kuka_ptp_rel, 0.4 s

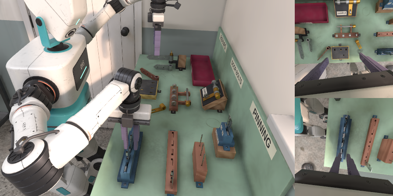R joints 114 64 -95 124 -72 97 -23, 352 -260 981, 0 0 -100, 99 -11 0, 22. L joints 130 40 -100 85 119 -108 47, 449 232 1134, 0 0 -100, 0 -100 0, 128. Torso joints 310. Base. Camera 401 -770 1545, 1 81 -58, 100 0 2

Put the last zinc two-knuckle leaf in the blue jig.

R: PTP_REL {A1 -1.76, A2 -2.81, A3 -2.75, A4 -17.77, A5 -4.51, A6 0.47, A7 -15.50}
L: PTP_REL {A1 -0.08, A2 0.16, A3 -0.04, A4 0.30, A5 -0.06, A6 0.18, A7 0.09}
SET_torso({t1 1.5})
